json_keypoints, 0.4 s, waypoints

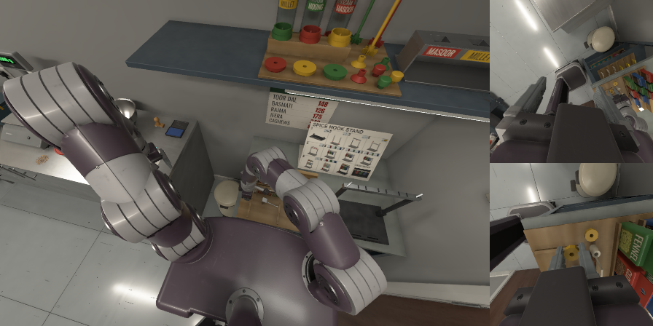R 369 90 70, 1 1 -100, 100 6 1, 28. L 254 423 391, 0 1 -100, 76 -65 0, 94. Base. Camera 9 20 981, 52 12 -85, 24 -97 0
{"right": {"points": [367.6, 88.6, 190.3, 344.3, 88.6, 70.1, 392.7, 91.5, 70.5]}, "left": {"points": [253.7, 422.4, 511.1, 297.3, 386.1, 391.0, 210.7, 460.2, 391.2]}, "base": [0.0, 0.0, 0.000]}

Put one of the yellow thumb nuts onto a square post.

{"right": {"points": [390.8, -41.4, 288.7, 381.4, -44.7, 168.7, 400.3, -38.1, 168.7]}, "left": {"points": [253.6, 421.2, 511.4, 297.3, 385.2, 391.3, 210.7, 459.3, 391.6]}, "base": [0.0, -0.1, 0.000]}
